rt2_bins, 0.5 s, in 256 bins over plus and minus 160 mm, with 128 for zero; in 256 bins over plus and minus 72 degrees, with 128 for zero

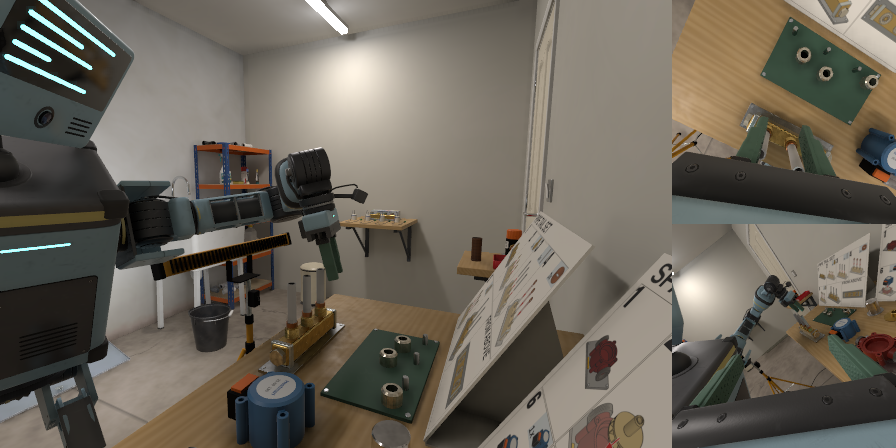R 426 -140 276, 0 100 -7, 92 -3 -39, 110. L 474 443 149, 21 13 -97, 52 -85 0, 41. Camera 901 -47 324, -65 75 -13, 76 65 0

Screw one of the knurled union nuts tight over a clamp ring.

0 128 128 128 128 128 128 0 177 125 104 121 139 162 159
